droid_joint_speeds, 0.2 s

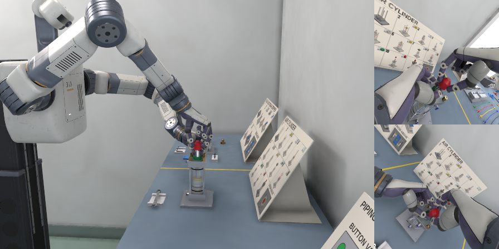R joints 126 11 -136 103 78 -34 82, 561 4 210, -4 1 -100, 95 32 -3, 18, tips 16 29 124, 24 62 126, 7 63 125, -10 43 56, -22 42 50. L joints 82 45 -113 106 126 17 33, 560 11 178, -1 -95 -31, -100 0 0, 2, tips 16 -35 124, 17 -59 125, 7 -45 62, -10 -43 56, -22 -42 51. Torso joints 710. Base. Camera 644 -1139 517, -10 97 -20, 99 10 -1

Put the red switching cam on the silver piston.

[-0.47, -0.05, 0.70, -0.16, -0.13, -1.67, 1.33, 0.97, 0.000, 0.000, 0.000, 0.000, 0.000, 0.000, 0.000, 0.000, 0.000, 0.000, 0.000, 0.000, 0.000, 0.000, 0.000, -0.03, 0.00, 0.02, -0.02, -0.04, -0.01, 0.02, 1.00, 0.000, 0.000, 0.000, 0.000, 0.000, 0.000, 0.000, 0.000, 0.000, 0.000, 0.000, 0.000, 0.000, 0.000, 0.000, 0.006, 0.000, 0.000, 0.00]
